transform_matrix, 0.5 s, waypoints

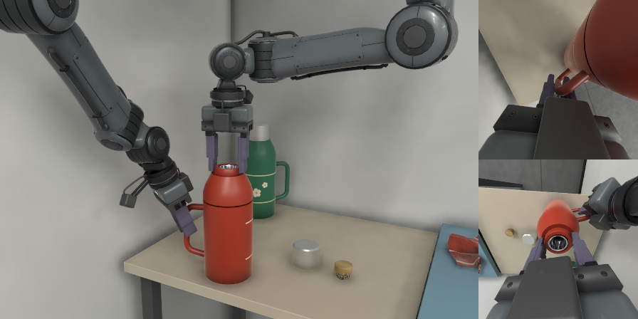R 157 72 243, 0 0 -100, 16 99 0, 53. L 167 164 99, 24 -30 -92, -82 -58 -3, 18. Base. Camera -706 -38 475, 96 10 -24, 10 -100 0
right matrix: -0.987 0.159 0.000 0.157 0.159 0.987 0.001 0.072 0.000 0.001 -1.000 0.243; gripper: 0.053
left matrix: 0.523 -0.817 0.241 0.167 -0.761 -0.575 -0.299 0.164 0.383 -0.027 -0.923 0.099; gripper: 0.018
base: 0.000 0.000 0.000

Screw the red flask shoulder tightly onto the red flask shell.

right matrix: -0.342 0.940 0.001 0.158 0.940 0.342 -0.002 0.072 -0.002 0.000 -1.000 0.243; gripper: 0.047
left matrix: 0.528 -0.817 0.232 0.168 -0.758 -0.576 -0.306 0.164 0.383 -0.014 -0.924 0.099; gripper: 0.012
